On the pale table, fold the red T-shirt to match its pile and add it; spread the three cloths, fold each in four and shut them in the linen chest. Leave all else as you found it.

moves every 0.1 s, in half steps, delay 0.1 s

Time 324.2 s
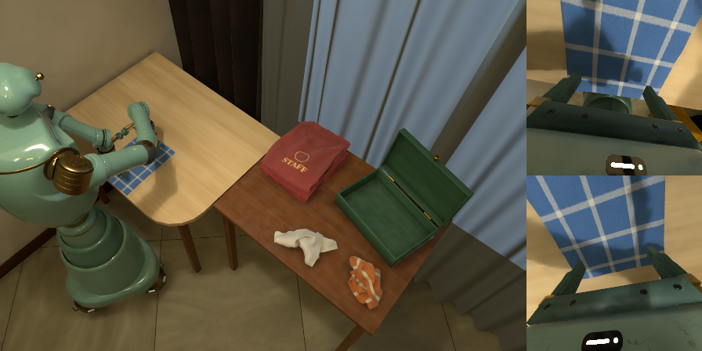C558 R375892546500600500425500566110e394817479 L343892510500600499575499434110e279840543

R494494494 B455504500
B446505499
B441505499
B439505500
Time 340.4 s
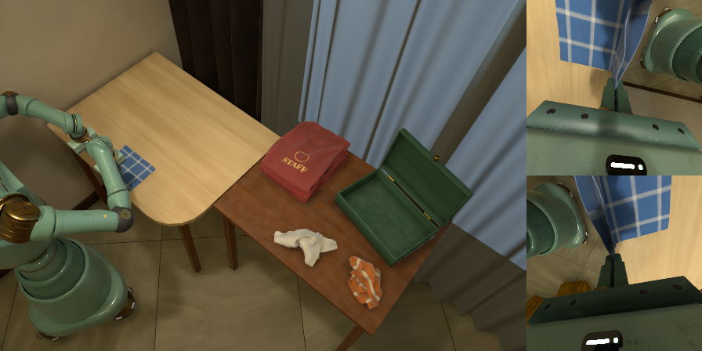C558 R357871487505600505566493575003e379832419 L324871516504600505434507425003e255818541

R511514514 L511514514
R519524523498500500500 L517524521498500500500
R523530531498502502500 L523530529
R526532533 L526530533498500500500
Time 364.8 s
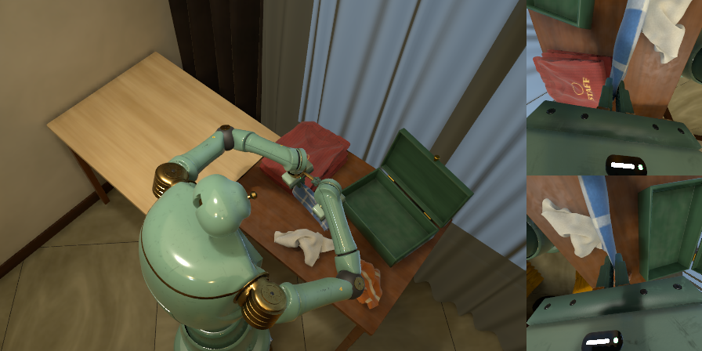C558 R568844429519597514577477559005e571818355 L543843462519597515423524441007e473808490

B527482495
B527482495
B526483495
B526483495
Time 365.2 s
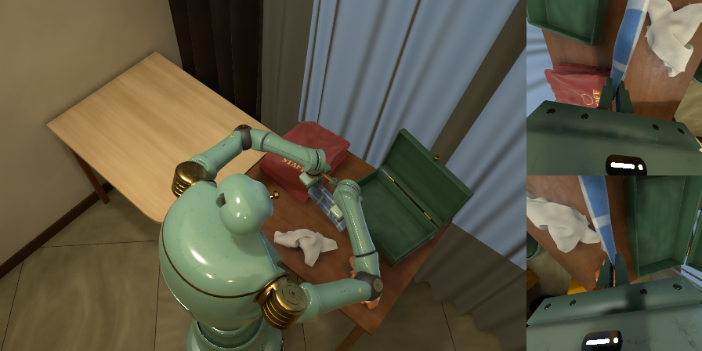C558 R583844427519597514578477558005e585818354 L558843461519597515422524443007e489808491

B525484495
B524484495
B524484496
B523485496
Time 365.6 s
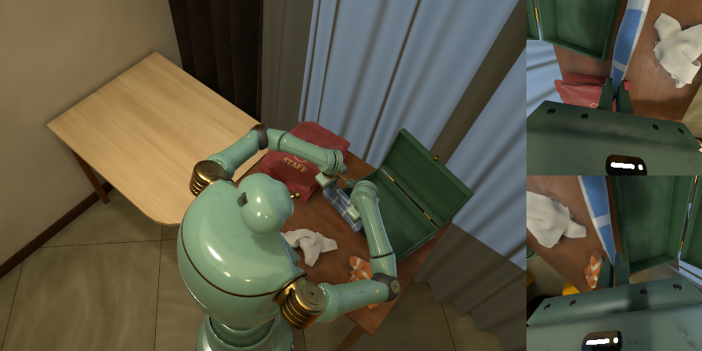C558 R596844426519597513579477556005e598818353 L572843460520597514421524444007e503808491

B522486496
B520487496
B519487496
B518488496
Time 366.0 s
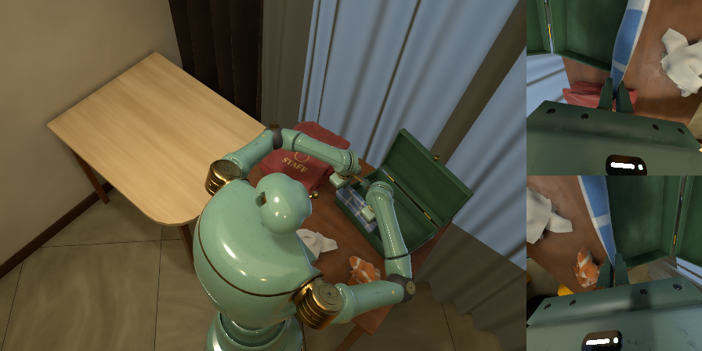C558 R610844425519597513580477555005e611818352 L586843460520597514420524445007e519808491

B517489497
B516490497
R498498500 B515490497
B513491498
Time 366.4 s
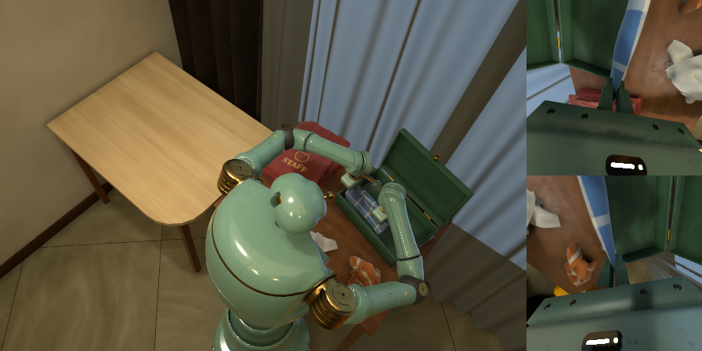C558 R618844424519597513580477555005e618818351 L595843459520597514420524446007e526808491

B512492498
B510494498
B509495498
B507495498
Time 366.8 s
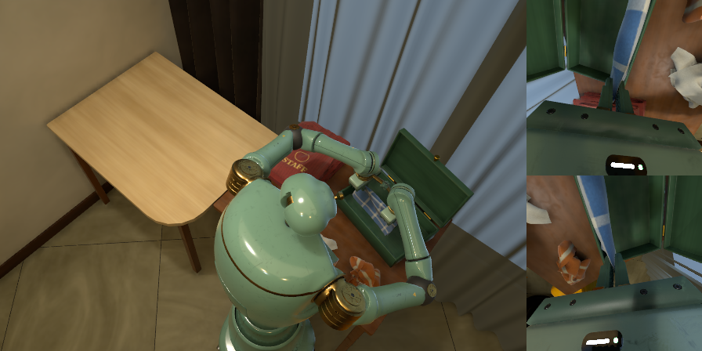C558 R625844424519597513581477554005e624818350 L602843458520597514419524446007e533808491

B505496499
B504497500
hold
hold
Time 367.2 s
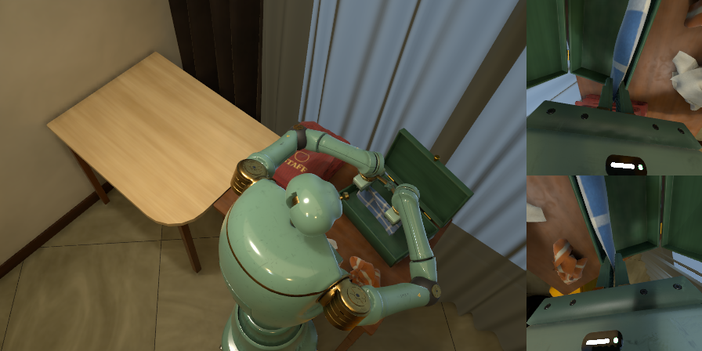C558 R628844423520597513581477554005e627818350 L605843458520597514419524446007e537808491

hold
hold
hold
hold
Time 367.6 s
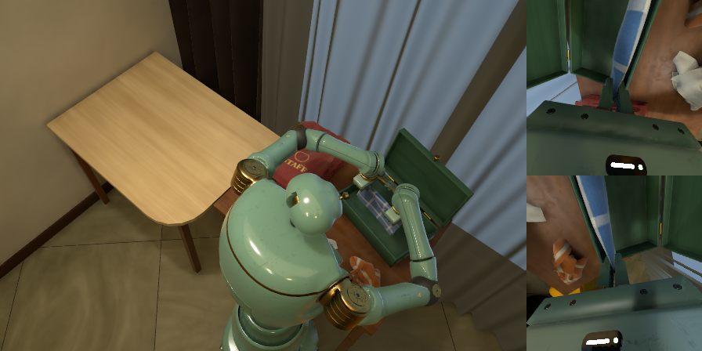C558 R628844423520597513581477554005e627818350 L605843458520597514419524446007e537808491

hold
hold
hold
hold
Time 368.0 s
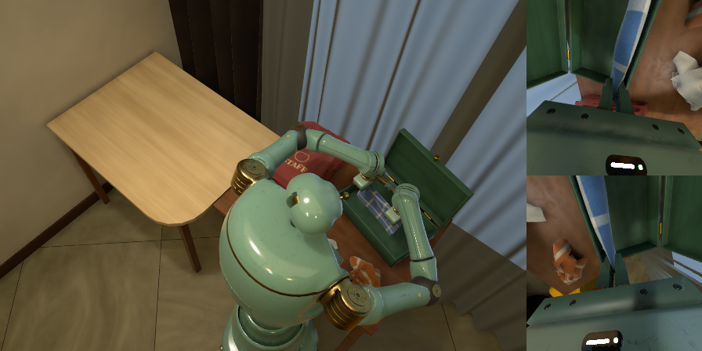C558 R628844423520597513581477554005e627818350 L605843458520597514419524446007e537808491

hold
hold
R510500508 L510500510
R527500519502500498500 L527502521
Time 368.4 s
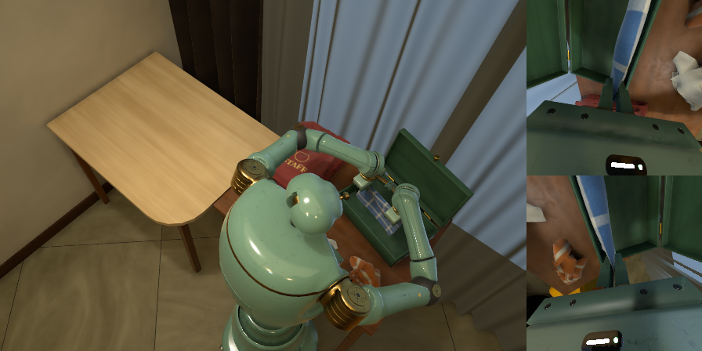C558 R628844423520597513581477554005e627818350 L605843458520597514419524446007e537808491

R544502534 L544506532502500498500
R556506541502502496500 L556508541502500496500
R558510541504502496500e478514539 L558510545
R556510539504500496500 L556512541502502496500
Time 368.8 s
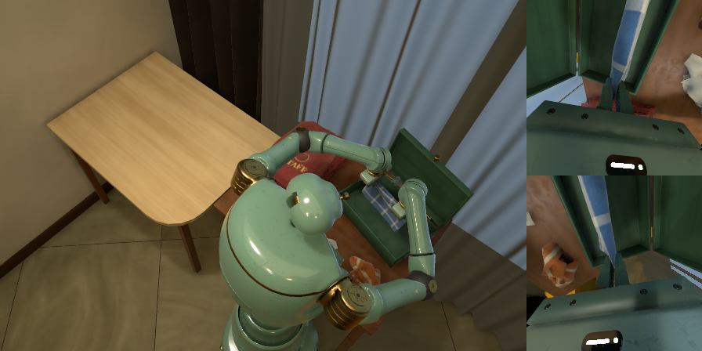C558 R637845430520597513581476554005e625819356 L614844464521597514419525447007e540810488

R554512538504500494500 L554514538
R552514536 L552516536502500496500
R550518534504500496500 L550520534504500494500
R548524532504500496500 L548522532
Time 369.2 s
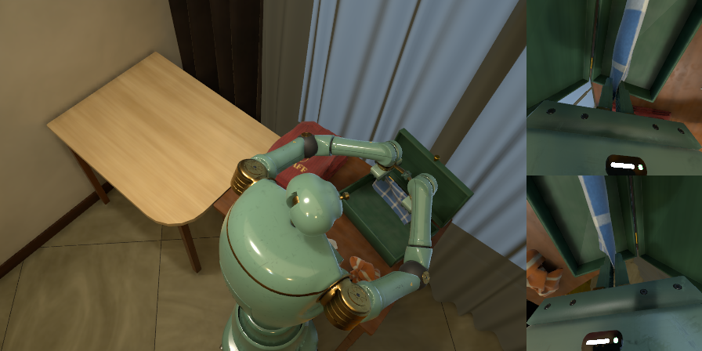C558 R648848438522596514580474553005e621819363 L625848473522596514419526447007e545811483

R545528528504502494500 L543528530502500496500
R539530524 L539530526502500496500
R529530521504500496500 L531530521504500496500
R523532515 L523530515
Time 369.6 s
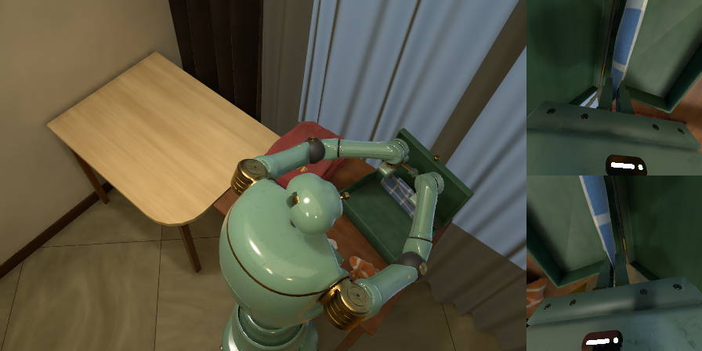C558 R659855445525596515580471552005e619816370 L636855480524596516420529448007e551811476

R516532509 L516532509502500496500
R512532507 L512534507
R508536506 L508536506
R506536504 L506536504
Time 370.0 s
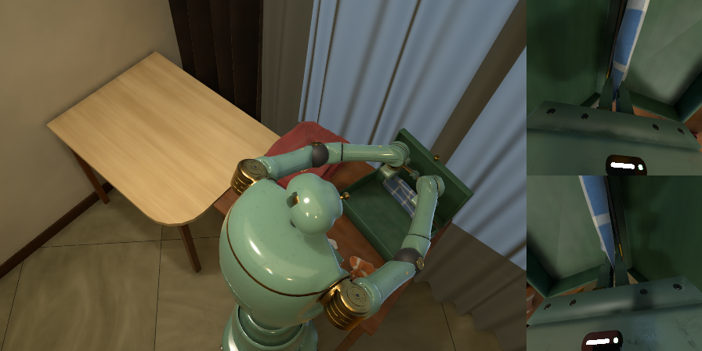C558 R662862447525595516580470552005e617815372 L639861482526595517420531448007e553812473

R504528502 L504528502
R500520500 L500520500
hold
R498502500
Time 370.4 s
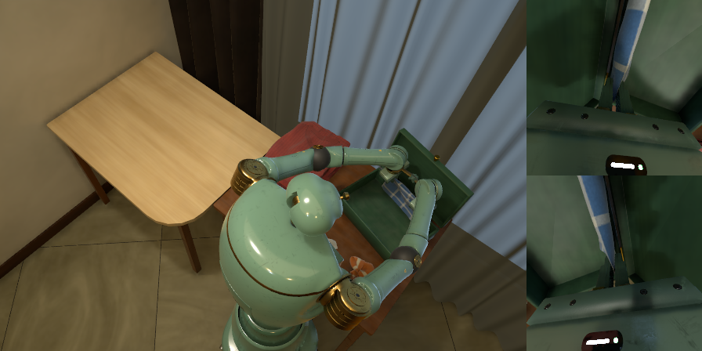C558 R663868447526595517580470552005e616816374 L640868482526595517420531448007e553814471

L500498500
hold
hold
hold
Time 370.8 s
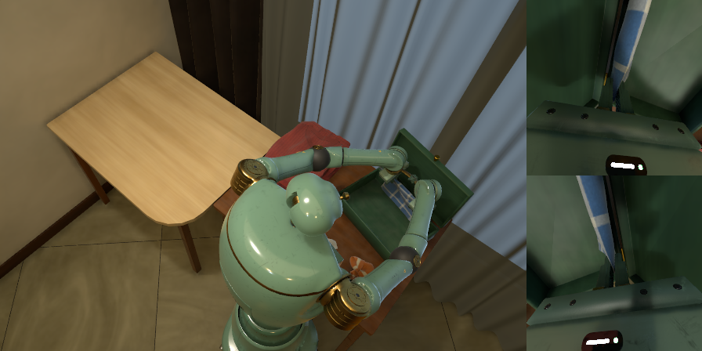C558 R663869448526595517580469552005e616816374 L640868482526595517420531448007e553814471

hold
hold
hold
hold
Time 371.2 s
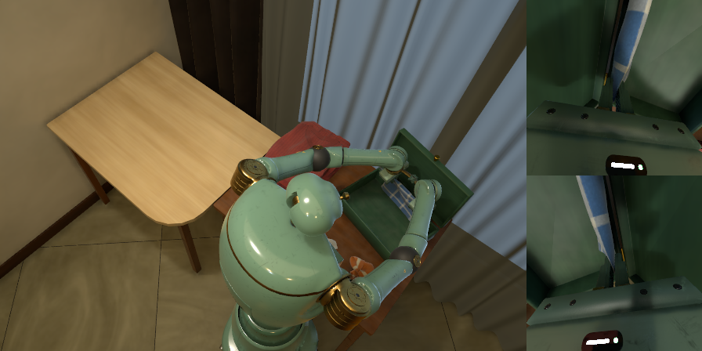C558 R663869448526595517580469552005e616816374 L640868482526595517421531448007e553814471

R498502498 L498502500500500502500
R496504498500500502500 L496506498
R492508494498500502500 L492508494498500502500
R486508491498500504500 L486510491496500504500
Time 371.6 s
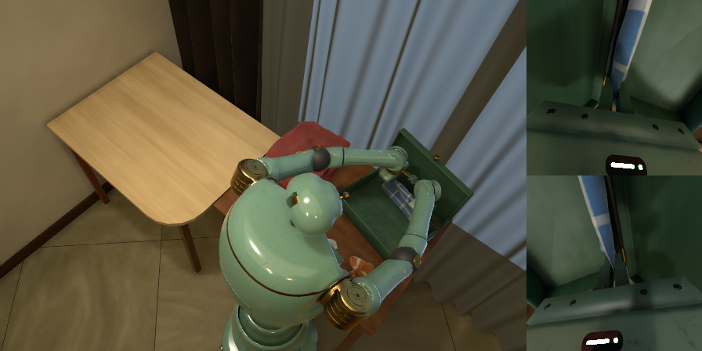C558 R663869447525595517580470552005e616817374 L640869482525595517420530448007e554814470

R479510485498500504500 L477510485496500504500
R473510481498500504500 L471512481498500504500
R467512480496500504500 L469514479498500506500
R467514478496502506500 L467516480496500506500
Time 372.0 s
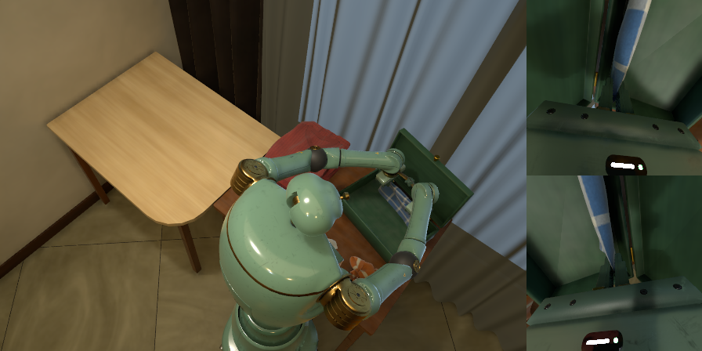C558 R657872444522596515580473553005e616822369 L635872479522596515419527447007e550818473

R467520478496502506500 L467518478496500506500
R465524476496500506500 L465522476496500506500
R465528476494500506500 L465526476496500506500
R465530478494500508500 L465530476494500506500
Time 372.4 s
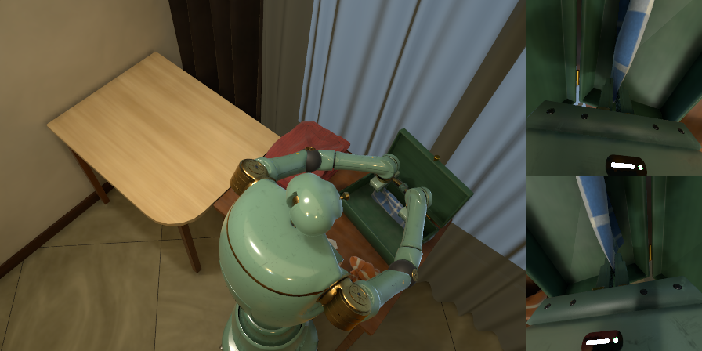C558 R651876440519597513581477553005e615827365 L629876475518597513419522446007e546822474

R467532480494500508500 L465532480494500508500
R469534479496500508500 L467536480494502508500
R471536479494500508500 L471536479494502508500
R473536481494500508500 L473534483494500508500
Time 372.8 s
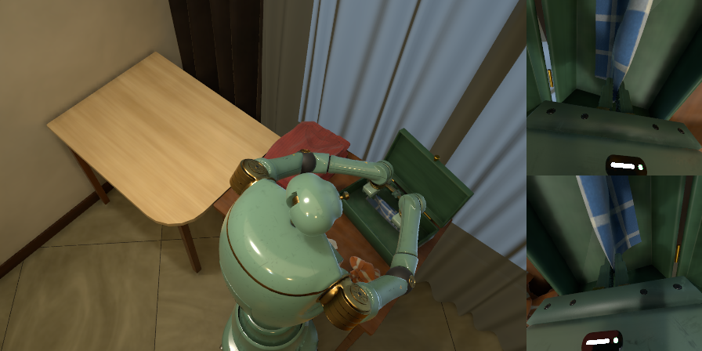C558 R643884435513599509582484554005e613833361 L620884470513599508417515446007e542827475

R477536485494500508500 L477536485494500508500
R479534487494500508500 L479536487494500508500
R484530491494500508500 L483530489494500508500
R486528491494500506500 L486526491494500508500
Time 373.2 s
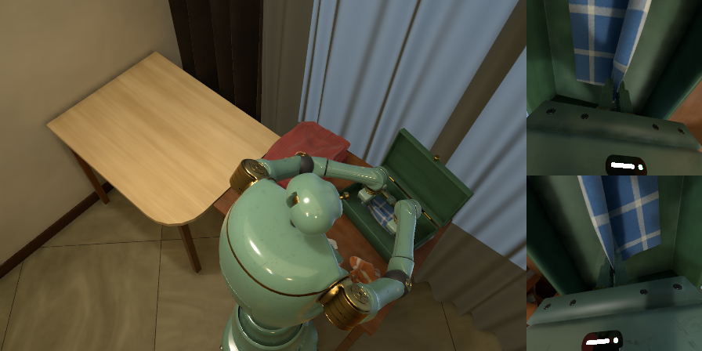C558 R639892432507600505583492555005e610835361 L616892467507600504417508445007e541830473

R490520492496502506500 L492520494
R494510496 L494512496498500502500
R498506498 L496504498500500502500
hold
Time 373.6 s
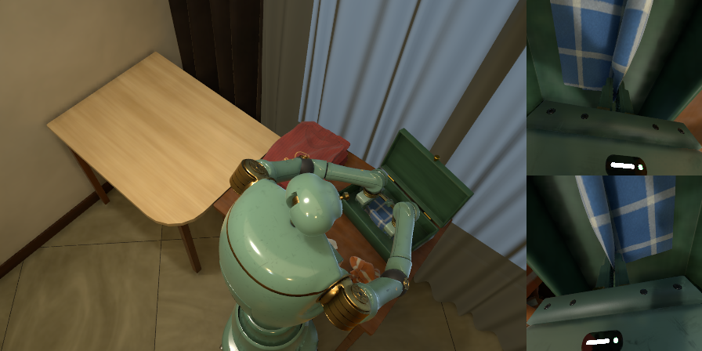C558 R637895431504600503584496554005e610835362 L614896465503600502416504445007e541831472

hold
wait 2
R500496500 L502492502
R502486502502500498500 L504482504502500498500
R508472504502500496500 L508468506504500494500
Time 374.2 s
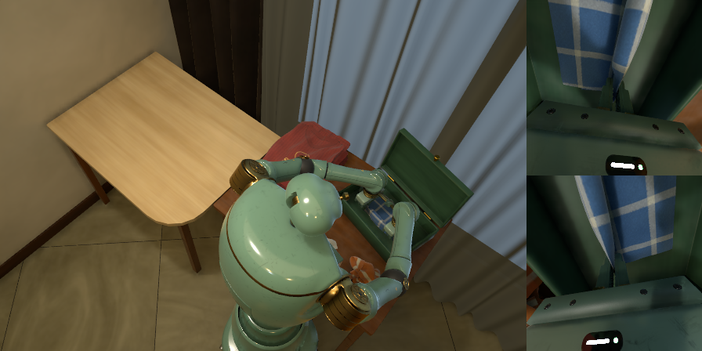C558 R637895431504600502584496554005e610835362 L614895466503600502416504445007e541831472

R512460507504500494500 L512458507504500492500
R516456509504498494500 L516454509504500492500
R519458511504500494500 L519458511504500494500
R521456513506500494500 L521458513504500494500
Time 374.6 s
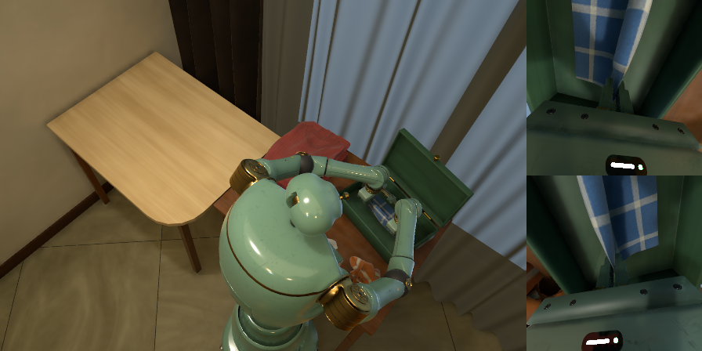C558 R640888432508600505583491555005e612834361 L617887467508600505417510445007e541828474

R521458515506500492500 L521458513506500492500
R525454517506500492500 L525456517506500492500
R529450521506500492500 L529456521506500492500
R535452522506500490500 L535458522506500492500
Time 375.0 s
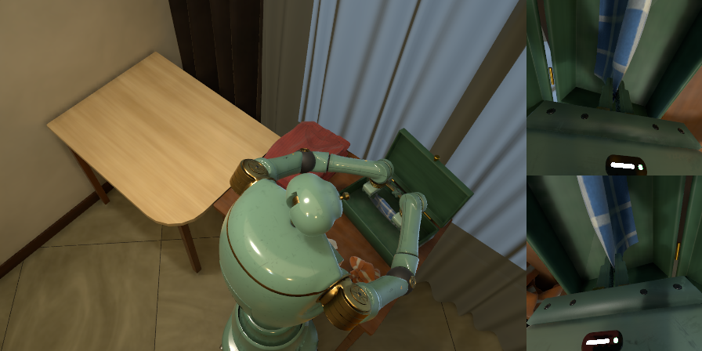C558 R645877436514599509582483554005e615829363 L623877471514599509418517446007e543823476

R537458524506500490500 L537462524508500490500
R537470526506500492500 L537472524508500490500
R537482526506500492500 L537484524506500492500
R539492526506500492500 L541496528504500494500
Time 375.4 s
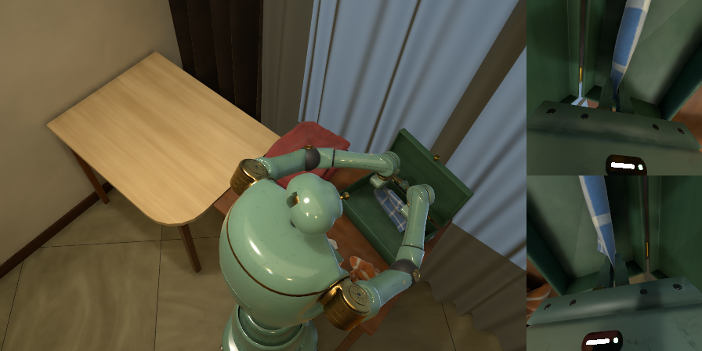C558 R653870441519597513581477554005e616824367 L630870476520597513419524447007e547820475

R541496526506500494500 L543502528504500494500
R535498524506500494500 L537504524504500494500
R527498517504500494500 L527506519504500494500
R514502509 L517508511504500494500
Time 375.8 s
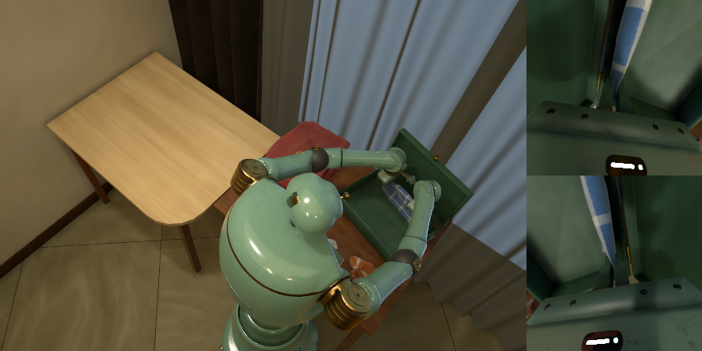C558 R662869447524596516580471553005e615817374 L639871482524596515420529447007e554814469

R506506504 L506514504
R500512502502500498500 L500518502
R500516500 L500520500
R500516498 L500518498
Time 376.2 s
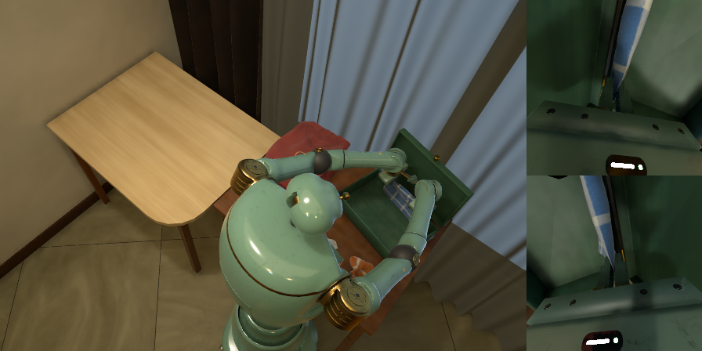C558 R663870448525595517579470553005e615816375 L641873483526595517421531447007e555815468

R500512500 L500514498
L500506500
hold
hold
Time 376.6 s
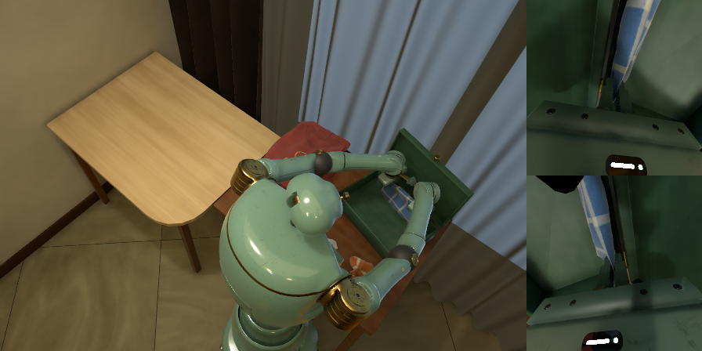C558 R663873448525595517579470553005e614817375 L641877483526595517421531447007e555815467

hold
hold
hold
R494498494 L494498496
R490496490498502502500 L488496493500500502500
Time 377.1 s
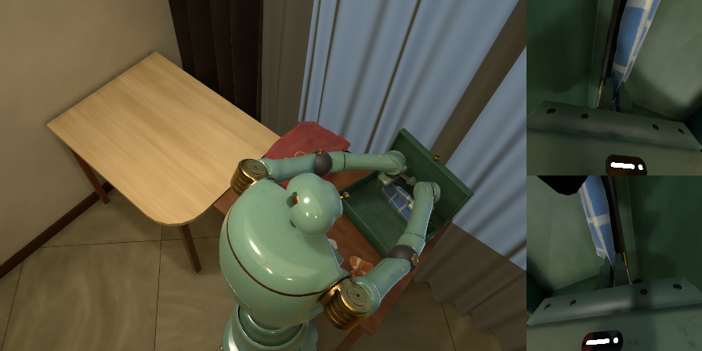C558 R663873448525595517579470553005e614817375 L641876483526595517421531447007e555816467

R481494485 L479496485498502504500
R473492481496500502500 L473498481498502504500
R467498478496500504500 L467502480498500504500
R465500478496500506500 L467504478496500506500
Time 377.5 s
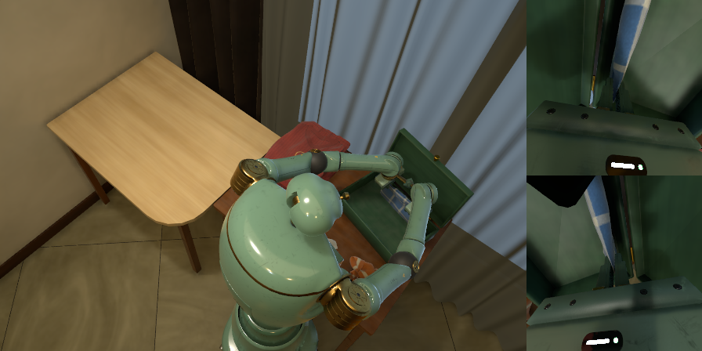C558 R659872445524596515580472553005e615821371 L636876480524596516420529448007e551818470

R465504474496500506500 L467510478496500506500
R463508474496502508500 L467514478496500506500
R461514474494502508500e501518478 L465520478494500508500
R463516476494500508500 L467522482494500508500e486510507
